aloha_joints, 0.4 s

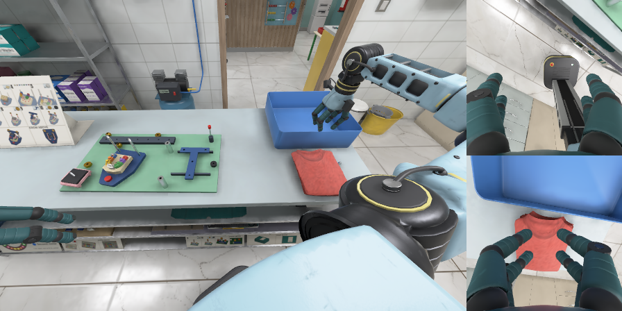R joints 62 106 -62 95 -83 88 -78, 334 -589 185, 3 -1 -100, -37 -93 0, 33, tips 19 -24 131, 19 25 131, -19 26 131, -19 -25 131. L joints 125 65 -100 128 -65 98 -27, 350 216 275, 0 0 -100, 0 -100 0, 112, tips 19 66 131, 19 -66 131, -19 -66 131, -19 66 131. Torso joints 738. Base. Head -33 50. Camera 117 -44 574, 54 -35 -76, -55 -84 0
[2.175, 1.132, -1.750, 2.226, -1.142, 1.708, -0.469, 1.00, 0.019, 0.066, 0.131, 0.019, -0.066, 0.131, -0.019, -0.066, 0.131, -0.019, 0.066, 0.131, 1.087, 1.854, -1.089, 1.653, -1.448, 1.535, -1.361, 0.30, 0.019, -0.024, 0.131, 0.019, 0.025, 0.131, -0.019, 0.026, 0.131, -0.019, -0.025, 0.131, 0.738, 0.000, 0.000, 0.000, -0.580, 0.868]

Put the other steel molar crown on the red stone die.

[2.174, 1.132, -1.751, 2.226, -1.144, 1.708, -0.469, 1.00, 0.019, 0.066, 0.131, 0.019, -0.066, 0.131, -0.019, -0.066, 0.131, -0.019, 0.066, 0.131, 1.075, 1.948, -1.204, 1.640, -1.444, 1.421, -0.826, 0.14, 0.019, -0.015, 0.130, 0.019, 0.013, 0.129, -0.019, 0.013, 0.129, -0.019, -0.013, 0.129, 0.738, 0.000, 0.000, 0.000, -0.580, 0.868]
